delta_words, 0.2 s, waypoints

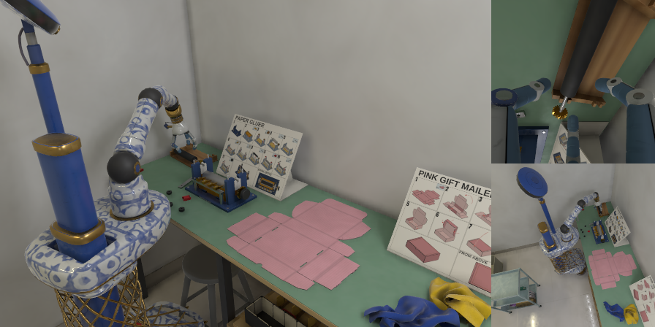R -341 813 1955, 18 98 12, 86 -22 47, 71, tips 0 -43 147, 37 22 147, -38 22 146. Base. Camera 915, -2 43 90, 100 6 0

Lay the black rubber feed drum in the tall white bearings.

R left 15 down 27 away 35 ccw 11 tipright 3 open 1t500499500i500500500m500500500 B500500500
